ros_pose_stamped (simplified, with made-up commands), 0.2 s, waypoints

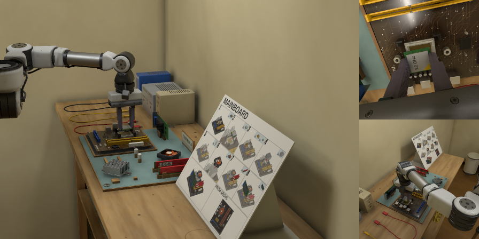R 651 206 62, 1 0 -100, -100 -4 -1, 30. Camera 227 -1751 728, 29 91 -31, 95 -30 0
pose: {position: {x: 0.6506, y: 0.2061, z: 0.0624}, orientation: {x: -0.722, y: 0.692, z: -0.002, w: 0.003}}
gripper: {position: 0.0302}

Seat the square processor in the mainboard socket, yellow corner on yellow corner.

pose: {position: {x: 0.6469, y: 0.2073, z: 0.0496}, orientation: {x: -0.706, y: 0.708, z: 0.001, w: -0.001}}
gripper: {position: 0.0275}
